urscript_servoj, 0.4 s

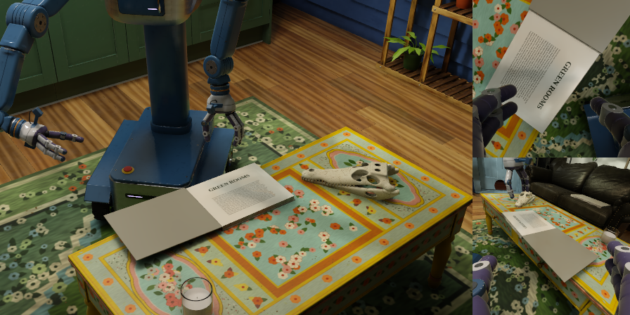R joints 84 11 45 73 -84 -68, 622 -111 216, 3 96 -28, 96 5 26, 126, tips 0 -75 146, 12 74 147, -12 74 147. L joints 125 25 122 41 20 8, 459 323 185, 24 10 -97, -29 -94 -17, 88, tips 0 56 146, 12 -49 147, -12 -49 147. Torso joints 535. Camera 1998 588 1181, -82 -12 -56, -15 99 1
servoj([1.4706, 0.1958, 0.7820, 1.2789, -1.4658, -1.1873]) # right
rq_move(0) # right
set_thumb([0.000, -0.075, 0.146]) # right
set_index([0.012, 0.074, 0.147]) # right
set_middle([-0.012, 0.074, 0.147]) # right
servoj([2.1872, 0.4293, 2.1255, 0.7210, 0.3562, 0.1357]) # left
rq_move(77) # left
set_thumb([0.000, 0.056, 0.146]) # left
set_index([0.012, -0.049, 0.147]) # left
set_middle([-0.012, -0.049, 0.147]) # left
set_torso([0.535])

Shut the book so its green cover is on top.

servoj([1.4683, 0.1951, 0.7769, 1.2772, -1.4692, -1.1846]) # right
servoj([2.0297, -0.0475, 1.9634, 0.3937, 0.3679, 0.6672]) # left
rq_move(138) # left
set_thumb([0.000, 0.043, 0.146]) # left
set_index([0.012, -0.030, 0.147]) # left
set_middle([-0.012, -0.030, 0.147]) # left
